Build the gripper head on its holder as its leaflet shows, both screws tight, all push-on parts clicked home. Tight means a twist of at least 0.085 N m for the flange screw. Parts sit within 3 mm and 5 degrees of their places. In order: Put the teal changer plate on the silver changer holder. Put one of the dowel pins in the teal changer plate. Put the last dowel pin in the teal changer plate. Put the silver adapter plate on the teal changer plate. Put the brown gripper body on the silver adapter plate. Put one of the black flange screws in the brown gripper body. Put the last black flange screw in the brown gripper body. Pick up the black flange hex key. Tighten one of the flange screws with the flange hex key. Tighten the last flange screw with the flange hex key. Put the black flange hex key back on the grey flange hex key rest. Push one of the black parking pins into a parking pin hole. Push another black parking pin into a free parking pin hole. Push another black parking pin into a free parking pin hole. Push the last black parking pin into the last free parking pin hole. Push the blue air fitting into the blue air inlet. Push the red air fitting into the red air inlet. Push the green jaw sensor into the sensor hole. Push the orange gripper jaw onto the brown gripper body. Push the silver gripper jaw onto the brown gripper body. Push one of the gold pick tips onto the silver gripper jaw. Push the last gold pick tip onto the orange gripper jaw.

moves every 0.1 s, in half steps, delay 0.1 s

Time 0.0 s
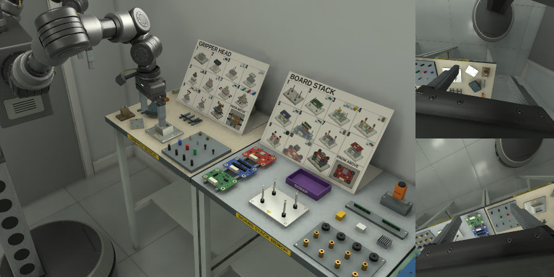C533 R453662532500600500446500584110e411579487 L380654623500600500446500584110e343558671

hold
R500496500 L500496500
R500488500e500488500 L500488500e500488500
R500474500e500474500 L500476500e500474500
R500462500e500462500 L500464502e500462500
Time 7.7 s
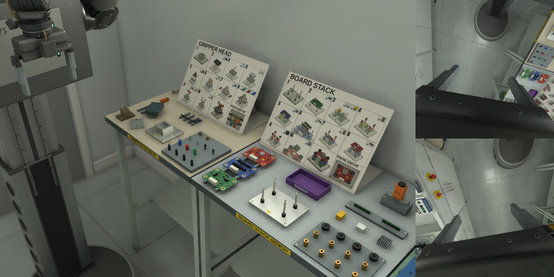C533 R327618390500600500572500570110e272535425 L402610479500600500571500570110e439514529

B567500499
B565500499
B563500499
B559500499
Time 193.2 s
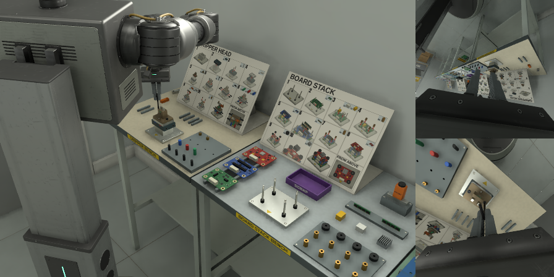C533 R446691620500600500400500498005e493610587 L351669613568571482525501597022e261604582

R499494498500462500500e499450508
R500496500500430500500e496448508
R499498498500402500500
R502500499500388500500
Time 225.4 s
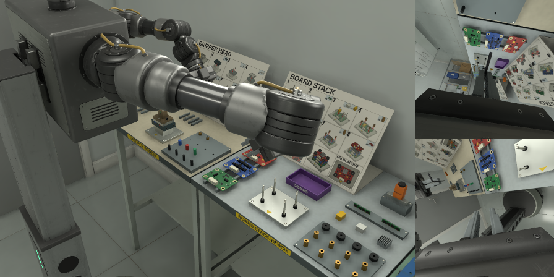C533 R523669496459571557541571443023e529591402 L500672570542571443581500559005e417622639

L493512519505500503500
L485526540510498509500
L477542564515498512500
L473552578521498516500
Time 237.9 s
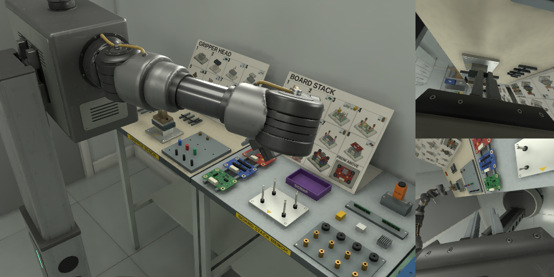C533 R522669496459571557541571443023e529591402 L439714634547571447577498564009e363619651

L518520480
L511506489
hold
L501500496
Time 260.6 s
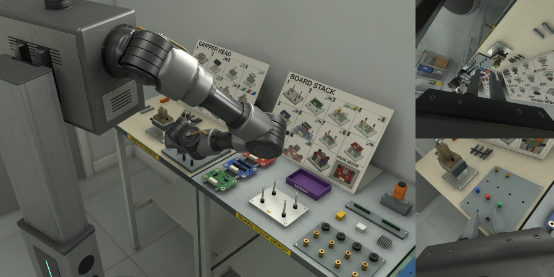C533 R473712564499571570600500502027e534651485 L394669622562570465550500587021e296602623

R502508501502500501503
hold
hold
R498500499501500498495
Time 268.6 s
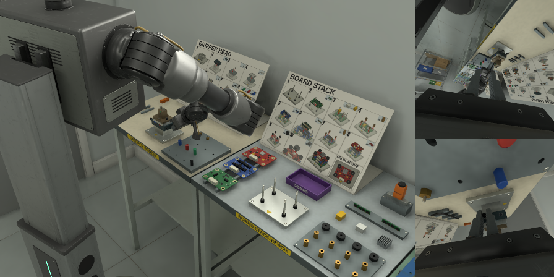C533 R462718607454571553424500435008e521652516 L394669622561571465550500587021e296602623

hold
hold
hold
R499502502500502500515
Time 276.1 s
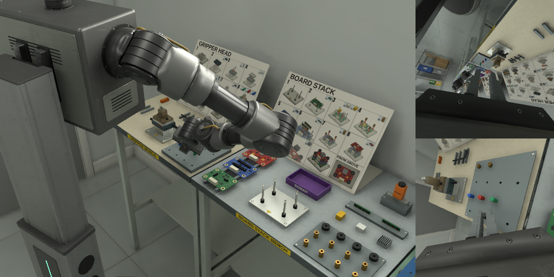C533 R476712564487573567580547464008e539646480 L394669622561570465550500587021e296602623

R481498545476556571500
R480500544474556570500e496494548
R478500546474556570500
R480500544473556568500
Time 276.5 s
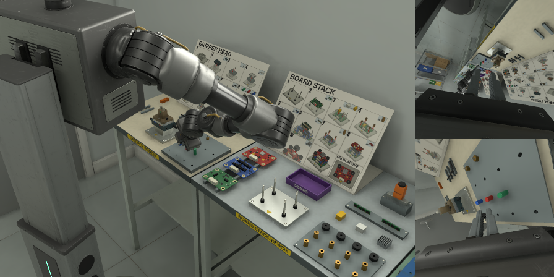C533 R472712574477574563529568432008e538645489 L394669622561571465550500587021e296602623

R480498544468556568500
R481498542465556566500
R481498545462556563500
R481498545462554563500
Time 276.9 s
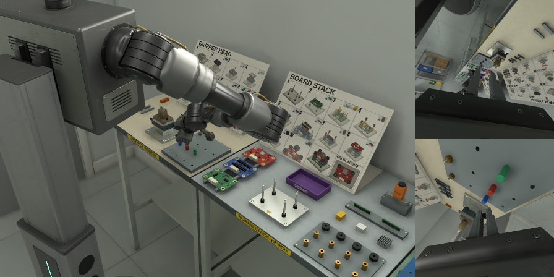C533 R468712583465573559469550419008e535647497 L394669622561571465550500587021e296602623

R480500544463552562500
R478512539470540547500e476516532
R478522536480528530500
R479528531490514515500
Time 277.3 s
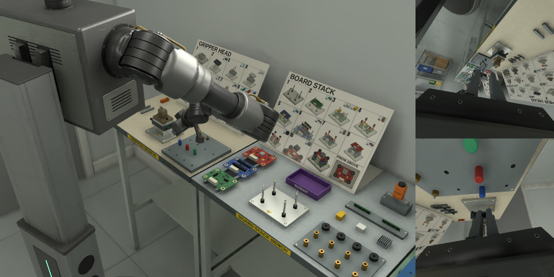C533 R463713592455571554429508430008e530650504 L394669622561570465550500587021e296602623

R478528529
R484518520
R489506512
hold
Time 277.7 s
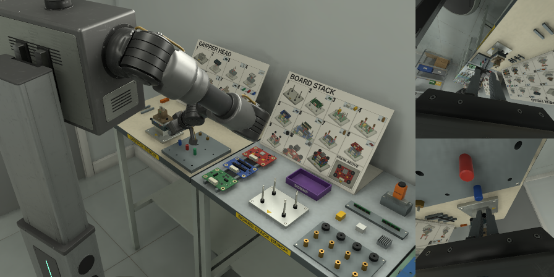C533 R459718598454571553425500434008e524654509 L394669622561570465550500587021e296602623

hold
R500500500
hold
hold
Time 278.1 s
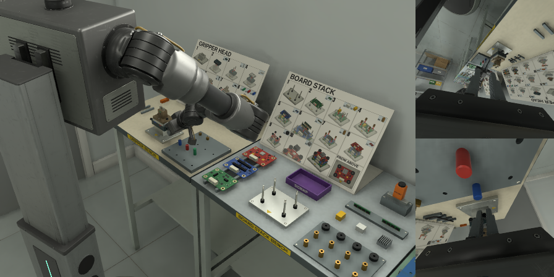C533 R458718599454571553425500434008e523654510 L394669622561570465550500587021e296602623

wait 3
R497498501
R495498504500502500500
R493498507
R493500507
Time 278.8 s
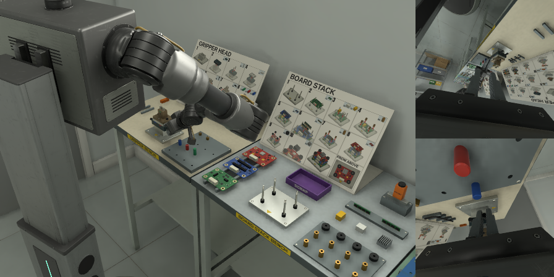C533 R458718599454571554424500435008e523654511 L394669622561570465550500587021e296602623

R493500507
R492498509502500501500
R490498510
R489498512
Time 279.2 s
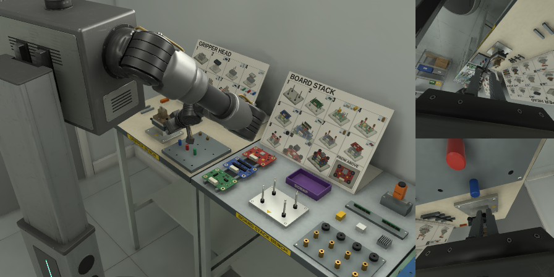C533 R457718600454571554424500435008e522654512 L394669622561571465550500587021e296602623

R488498514
R484498516
R483498518
R484498516
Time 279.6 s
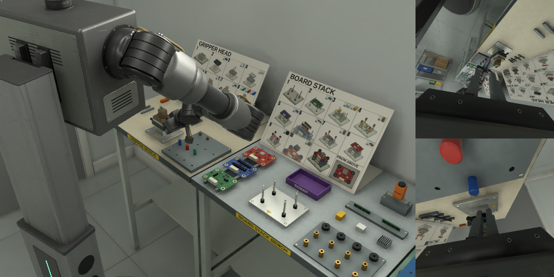C533 R456718601454571554424500435008e521655513 L394669622561571465550500587021e296602623

R499500502500500500500
hold
hold
R496500502502500501500
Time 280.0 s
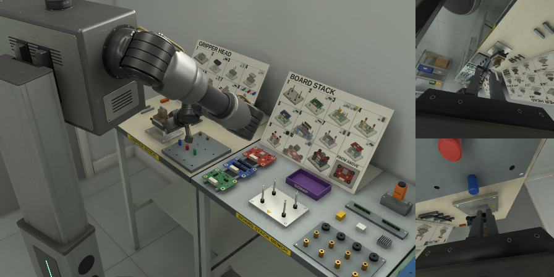C533 R456718602455571553424500435008e521655513 L394669622561571465550500587021e296602623

hold
R497500501
R500500500500500500500
L499500502
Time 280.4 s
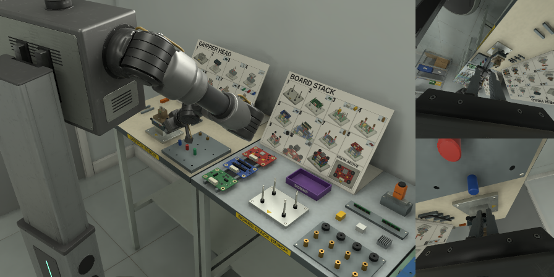C533 R456718602454571554424500435008e521655513 L394669622561571465550500587021e295602622

hold
hold
R500500500500500500515
R500498500500500500513
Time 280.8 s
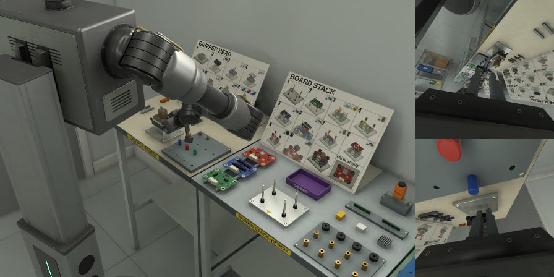C533 R456718602455571554424500435008e521655513 L394669622562570465550500587021e296602623

hold
hold
R500500500
hold
hold
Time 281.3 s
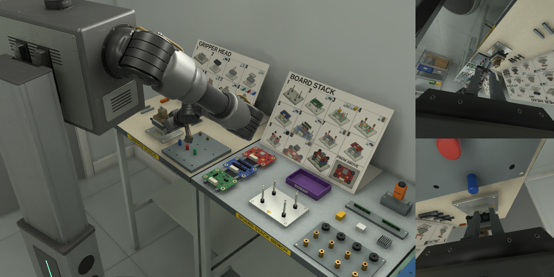C533 R456718602455571554424500435021e521655513 L394669622562570465550500587021e296602623

R507488490
R516476480
R531462465
R544452453
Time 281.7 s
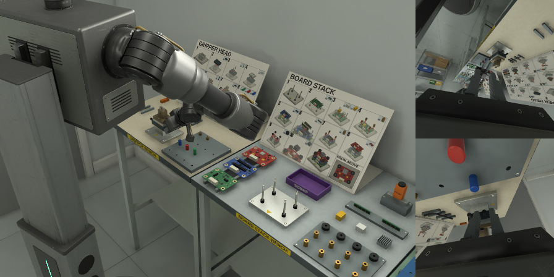C533 R458715599455571554424501435021e523654511 L394669622562570465550500587021e296602623

R559448439
R566448429
R571448425
R570448426e557444420
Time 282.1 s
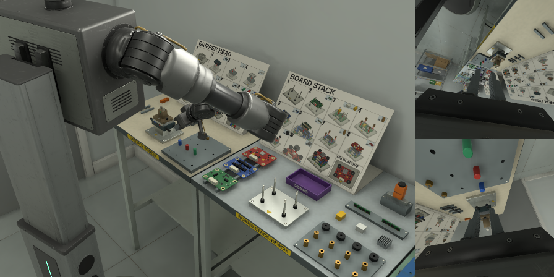C533 R470704586455571554424501436021e534647499 L394669622562570465550500587021e296602623

R571448428e553440420
R571446428e546438415
R571448428e538438412
R571446425e532434411
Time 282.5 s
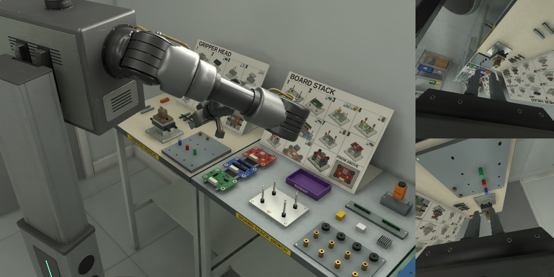C533 R485693571455571554424501435021e545636482 L394669622562570465550500587021e296602623

R571446425e526432409
R570448426e517432412
R571448428e509430409
R571448428e503426410
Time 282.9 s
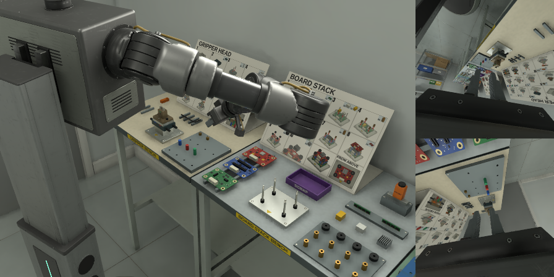C533 R500682556455571554424501435021e551622463 L394669622562570465550500587021e296602623

R571448428
R567450430
R553458444
R535472463
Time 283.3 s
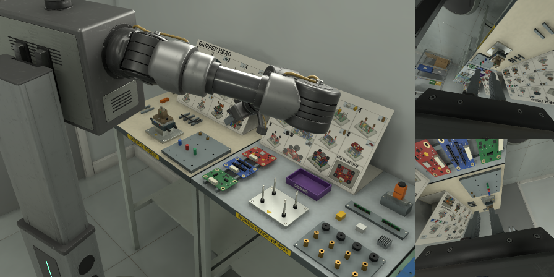C533 R514671541455571554424501435021e550607445 L394669622562570465550500587021e296602623

R517488482
hold
hold
hold
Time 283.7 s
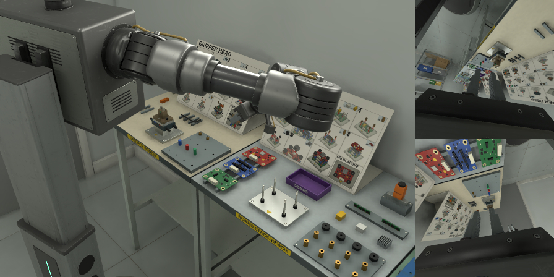C533 R518669537455571554424501435021e549602439 L394669622562570465550500587021e296602623

R500500500
L509506494508506498500
L526516486521514495500
L550526476537524489505
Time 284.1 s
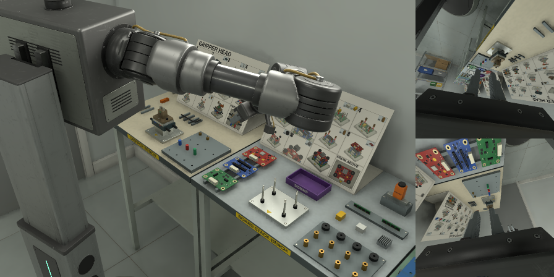C533 R517669537455571554424500435021e549602440 L395670621561571466552496585021e296602623

L569536470552532485500
L581542463562538484500
L584542463565538484497
L585540461565540484500
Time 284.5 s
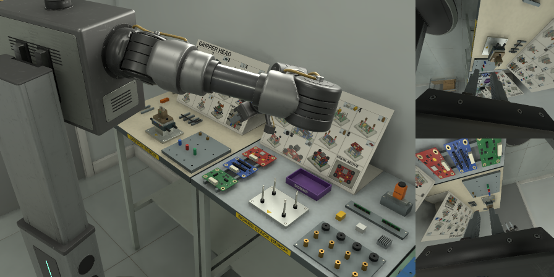C533 R518669538455571554424500435021e549602440 L410678615562576479568462563026e305609628

L583542460564542488500
L581544463565542494500e596558522
L584544463567542497500
L584542463566542499500
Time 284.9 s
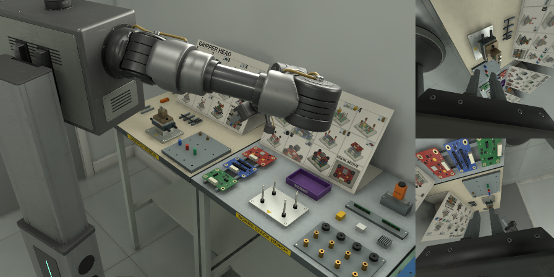C533 R517669538455571554424501435021e549602440 L427686607564577495577438516023e322621633

L583542460566542499505
L583540460567542502503
L579542462565540508500
L582542462566540514500
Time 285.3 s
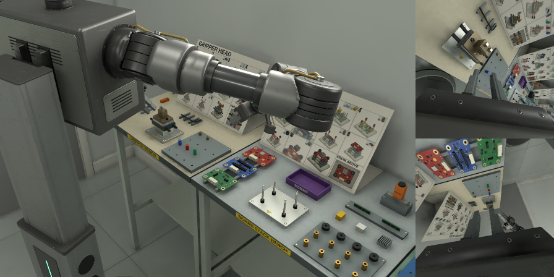C533 R518669538455571554424500435021e549602440 L444695599564576512574443464026e344636632

L584542463566540516500e627540470
L579540462562538516500e626516472
L571536466558536515500e625494477
L561536471549530514504e621478479
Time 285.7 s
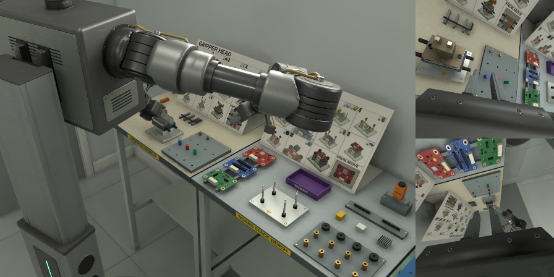C533 R518669538455571554424500435021e549602440 L461704592561574528563477426026e369644626

L546542478536524510500e610472478
L528540488523514506500e578476481
L512532496511506502497e542488488
L502520501e516494494
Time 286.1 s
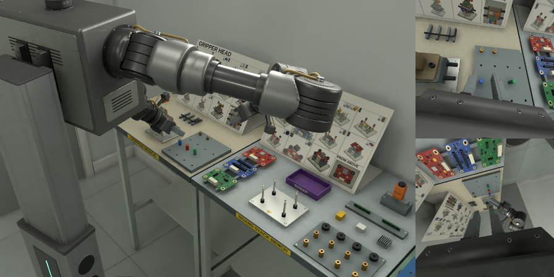C533 R518669537454571554424500435021e549602440 L470712588561571537552500415030e391639622

L497510501e504500498
hold
hold
hold
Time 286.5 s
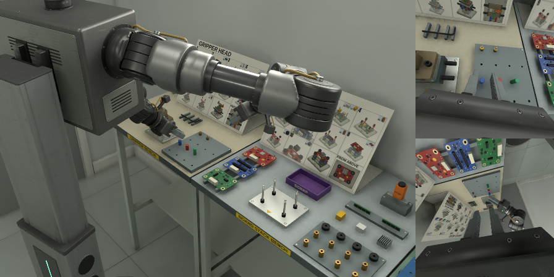C533 R517669538455571554424500435021e549602440 L470714588561570537552500414027e394639621

hold
hold
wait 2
L499506502
L499514502
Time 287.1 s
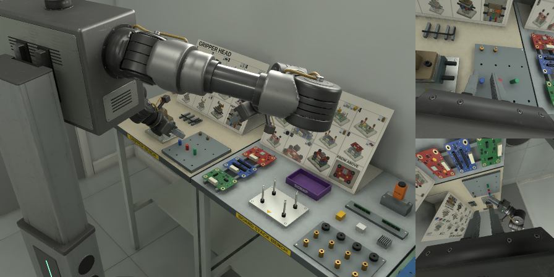C533 R518669538455571554424500435021e549602440 L470714588561571537552500414027e393639621

L499524502
L498530499
L498530499
L500528500
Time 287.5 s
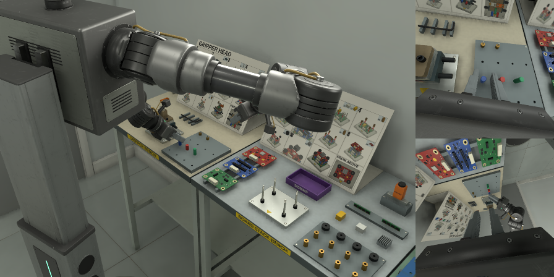C533 R518669538455571554424500435021e549602440 L469719588561571537552500414027e396638620

L500518500
L498510499
L497504501
hold
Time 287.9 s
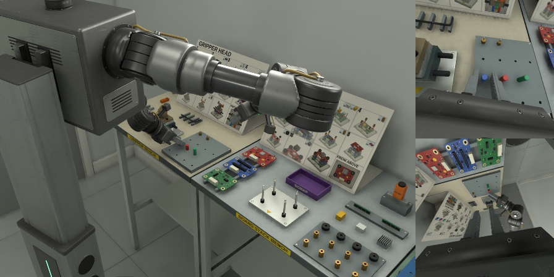C533 R518669538455571554424500435021e549602440 L470722588561571537552500414027e398639619

hold
L500500500499500502473
hold
hold
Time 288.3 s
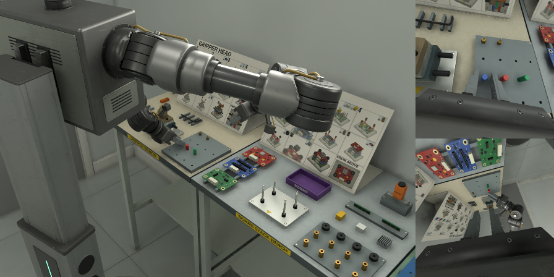C533 R518669538455571554424500435021e549602440 L470723588560571536552500414018e397639619

hold
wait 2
L500492500
L500484500
L500468500
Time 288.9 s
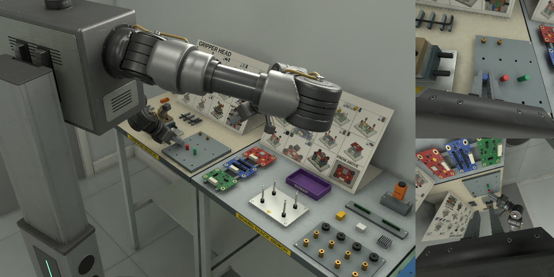C533 R518669538455571554424500435021e549602440 L469722588560571536552500414011e397639619

L497456501498498499500
L493450503488486492500
L489454505477472484500
L483460508465454476500
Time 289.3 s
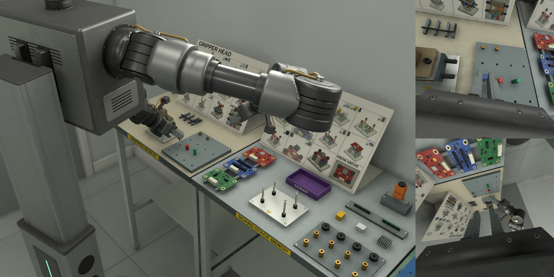C533 R518669538454571554424500435021e549602440 L469714588560571536555496417011e392640621

L476466510454440471500
L469476513449436468500
L467482513449434465500
L465488515449434465500
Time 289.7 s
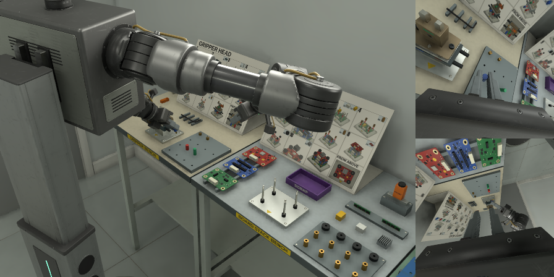C533 R518669538454571554424500435021e549602440 L464707590559571538578462449011e378647622

L462492517449434465500
L458498519449434465500
L455498520450434466500
L454500517449432465500
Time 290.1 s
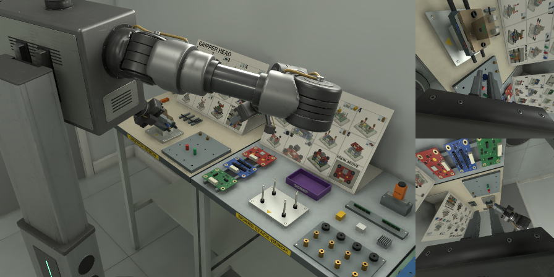C533 R518669538455571554424500435021e549602440 L456705594559570540575434506011e373645625

L456500518450432463500
L458500519450432463500
L458500519452434464500e545478502
L459502518450432463500e548490489
